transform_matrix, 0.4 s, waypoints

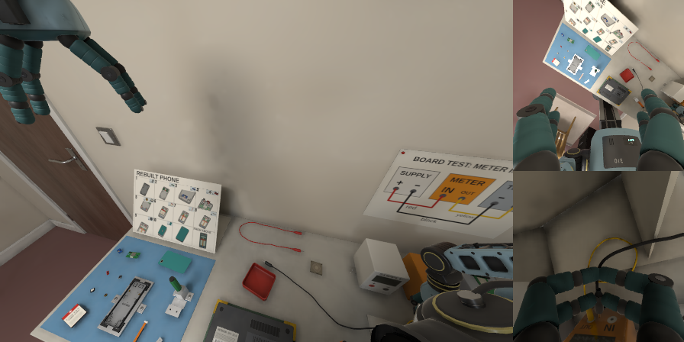R 68 -556 902, -48 1 -88, 71 59 -38, 0, tips 19 -5 108, 19 7 108, -19 11 108, -19 -10 107. L 472 121 1464, 0 0 -100, 0 -100 0, 112, tips 19 66 131, 19 -66 131, -19 -66 131, -19 66 131. Base. Camera 134 -31 1542, 75 -27 -61, -34 -94 0
right matrix: -0.517 0.711 -0.476 0.068 0.806 0.591 0.008 -0.556 0.287 -0.380 -0.879 0.902; gripper: 0.000; thumb: 0.019 -0.005 0.108; index: 0.019 0.007 0.108; middle: -0.019 0.011 0.108; ring: -0.019 -0.010 0.107
left matrix: 1.000 0.001 -0.001 0.472 0.001 -1.000 0.001 0.121 -0.001 -0.001 -1.000 1.464; gripper: 0.112; thumb: 0.019 0.066 0.131; index: 0.019 -0.066 0.131; middle: -0.019 -0.066 0.131; ring: -0.019 0.066 0.131
base: 0.000 0.000 0.000

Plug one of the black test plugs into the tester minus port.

right matrix: -0.731 0.604 -0.318 0.005 0.666 0.733 -0.137 -0.668 0.151 -0.312 -0.938 0.868; thumb: 0.019 0.003 0.102; index: 0.019 -0.006 0.098; middle: -0.019 -0.002 0.099; ring: -0.019 0.001 0.099
left matrix: 1.000 0.001 -0.001 0.472 0.001 -1.000 0.001 0.120 -0.001 -0.001 -1.000 1.464
